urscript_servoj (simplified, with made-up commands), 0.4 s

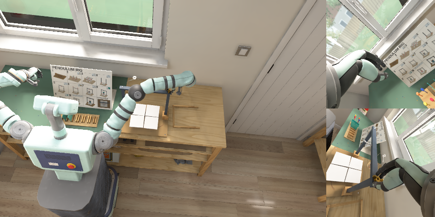R joints 141 54 115 54 -47 -151 -59, 446 -548 346, 0 0 -100, 54 84 0, 19, tips 12 24 104, 20 55 105, 5 55 105. L joints 121 84 -41 128 149 -135 123, 380 198 420, 17 0 -98, -98 0 -17, 15, tips 12 -25 104, 20 -53 105, 5 -53 105. Torso joints 166. Base. Camera -418 -492 1486, 54 -2 -84, 7 -99 7
right: servoj([2.4674, 0.9377, 2.0104, 0.9355, -0.8148, -2.6423, -1.0324])
right: rq_move(196)
right: set_thumb([0.012, 0.024, 0.104])
right: set_index([0.020, 0.055, 0.105])
right: set_middle([0.005, 0.055, 0.105])
left: servoj([2.1173, 1.4746, -0.7136, 2.2262, 2.6024, -2.3562, 2.1511])
left: rq_move(207)
left: set_thumb([0.012, -0.025, 0.104])
left: set_index([0.020, -0.053, 0.105])
left: set_middle([0.005, -0.053, 0.105])
set_torso([0.166])
set_base([0.000, 0.000, 0.0000])

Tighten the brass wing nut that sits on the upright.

right: servoj([2.4671, 0.9364, 2.0092, 0.9366, -0.8146, -2.6406, -1.0318])
right: rq_move(221)
right: set_thumb([0.013, 0.028, 0.103])
right: set_index([0.020, 0.052, 0.105])
right: set_middle([0.005, 0.053, 0.105])
left: servoj([2.1156, 1.4747, -0.7129, 2.2263, 2.6010, -2.3554, 2.1503])
left: rq_move(206)
left: set_thumb([0.012, -0.026, 0.104])
left: set_middle([0.005, -0.054, 0.105])
set_base([0.000, 0.000, 0.0002])
